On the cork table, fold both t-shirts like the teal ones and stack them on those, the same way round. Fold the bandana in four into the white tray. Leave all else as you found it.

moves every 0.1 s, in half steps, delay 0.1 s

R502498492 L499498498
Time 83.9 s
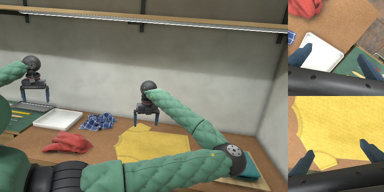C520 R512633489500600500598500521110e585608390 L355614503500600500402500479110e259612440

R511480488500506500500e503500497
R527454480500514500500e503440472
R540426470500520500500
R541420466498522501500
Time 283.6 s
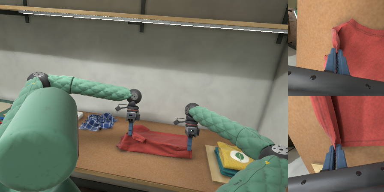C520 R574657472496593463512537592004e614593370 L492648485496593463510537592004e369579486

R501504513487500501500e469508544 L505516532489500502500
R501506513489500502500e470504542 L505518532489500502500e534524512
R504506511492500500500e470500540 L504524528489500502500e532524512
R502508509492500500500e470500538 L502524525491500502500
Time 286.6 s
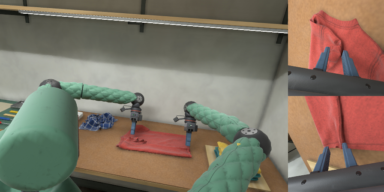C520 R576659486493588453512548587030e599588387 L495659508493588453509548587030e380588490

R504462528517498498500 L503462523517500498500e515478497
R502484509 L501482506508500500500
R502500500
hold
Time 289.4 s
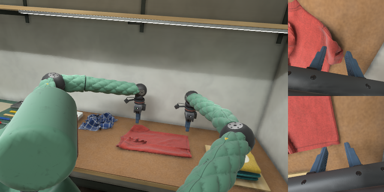C520 R581655522500600500513500599040e590588396 L502654539500600500518500598045e385579489

R497534487 L517530506
R497516493e489522514 L504520501500502500500
R497510495e483516519 L499518496
R499510496e485524519 L501518496
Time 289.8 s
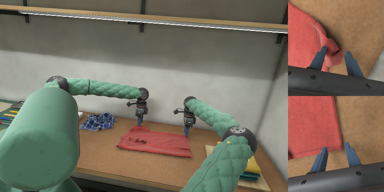C520 R580662521500600500513500599040e593592394 L505661540500600500523500597045e389583490

R503514497e485526519 L500518498
R502514499e485528519 L502516499
L500510498
hold
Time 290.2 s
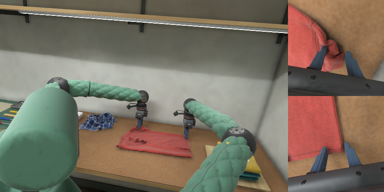C520 R581666521500600500513500599040e593593395 L506665540500600500523500597045e390585491

R499496496
hold
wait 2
R501496496 L501496496
L501494496
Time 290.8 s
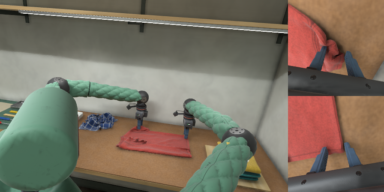C520 R581666521500600500513500599040e593593395 L505665540500600500523500597045e390585491

hold
hold
hold
R500500498 L500502498
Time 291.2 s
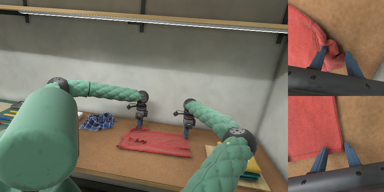C520 R581665521500600500513500599040e593593395 L505665540500600500523500597045e390585491

R500504498 L500506498
R500508498 L500508498
R500508498 L501508496
R500506500 L501510496e520512503
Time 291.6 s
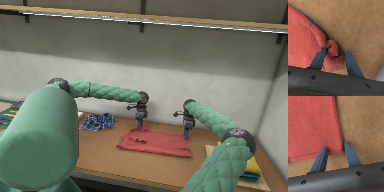C520 R581667521500600500513500599040e593594395 L506667540500600500523500597045e390586491

R500506500 L499508498
L500502498
hold
hold
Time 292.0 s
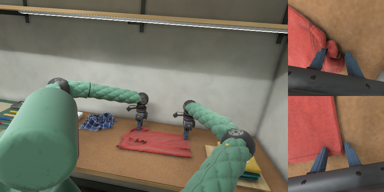C520 R581668521500600500513500599040e593595395 L505668540500600500523500597045e391586491

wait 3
R500500492502500500487 L500500492502500500485
R501500488 L499500487
R501500488 L499500487
hold
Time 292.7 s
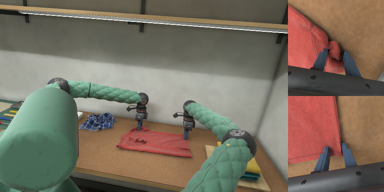C520 R581668520500600500513500599027e594595394 L505668539500600500523500597030e390586491

hold
hold
hold
R500500492500500500490 L500500492500500500487
R499500487500500500490 L499500487
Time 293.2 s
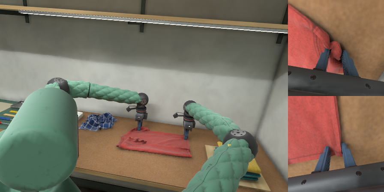C520 R581668520500600500513500599027e594595394 L505668539500600500523500597030e390586491

R499500487500500500490
R500500492500500500495
hold
R502500499
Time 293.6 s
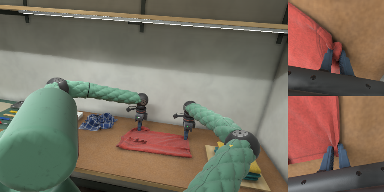C520 R580668518500600500513500599013e595594393 L505668537500600500523500597017e389586491

hold
hold
R501500494500500500494 L500500492500500500491
R500500490500500500494 L498500489500500500491
L498500491500500500495
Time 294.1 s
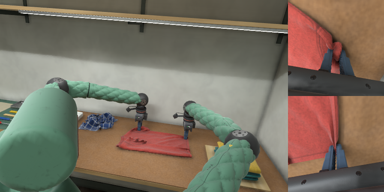C520 R580668518500600499513501599005e595594393 L505668537500600500523500597009e389586491

R501500494500500498495
hold
hold
hold
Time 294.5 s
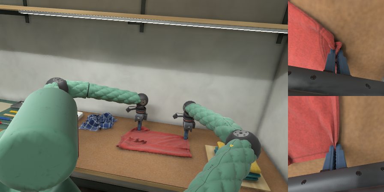C520 R580668518501600500513500599004e595594392 L505668536500600500523500597005e389586491

hold
L501496502
R501498496 L502490511500498500500
L501488515500496500500
R501496496 L501486515
